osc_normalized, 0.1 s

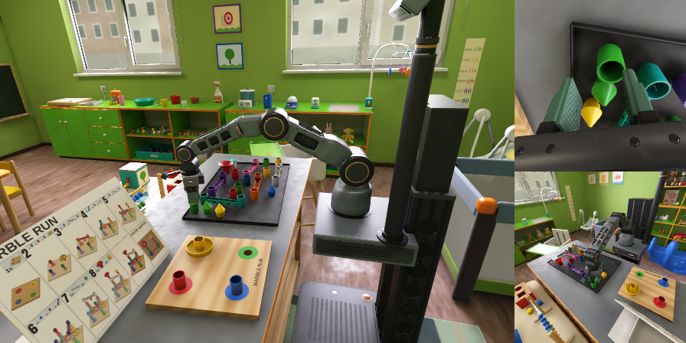R 654 74 86, 0 1 -100, 39 -92 0, 48. Base. Camera 144 996 624, 24 -89 -40, -97 -24 -4

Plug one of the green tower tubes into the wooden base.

[0.011, -0.013, 0.000, -0.002, -0.001, -0.005, -0.02, 0.000, 0.000, 0.000]
